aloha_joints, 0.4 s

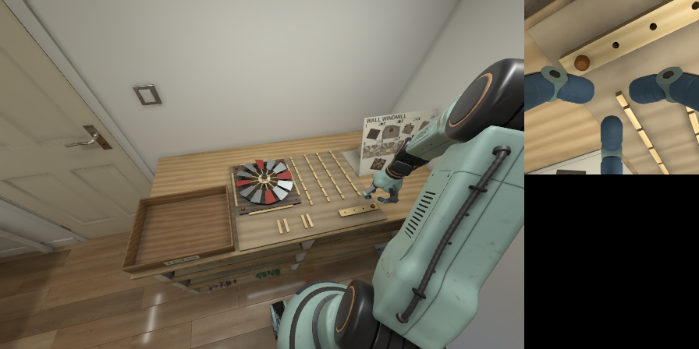R joints 45 32 107 6 37 -82, 337 -342 945, 0 0 -100, 84 54 0, 30, tips 0 -23 133, 20 11 133, -20 12 133. Torso joints 313. Base. Head -12 50. Camera 44 194 1562, 63 -13 -77, -21 -98 0
[0.783, 0.551, 1.876, 0.100, 0.653, -1.435, 0.21, 0.000, -0.023, 0.133, 0.020, 0.011, 0.133, -0.020, 0.012, 0.133, 0.313, 0.000, 0.000, 0.000, -0.209, 0.873]

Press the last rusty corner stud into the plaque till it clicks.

[0.833, 0.691, 1.805, 0.103, 0.582, -1.451, 0.22, 0.000, -0.023, 0.133, 0.020, 0.012, 0.133, -0.021, 0.012, 0.133, 0.313, 0.000, 0.000, 0.000, -0.209, 0.873]
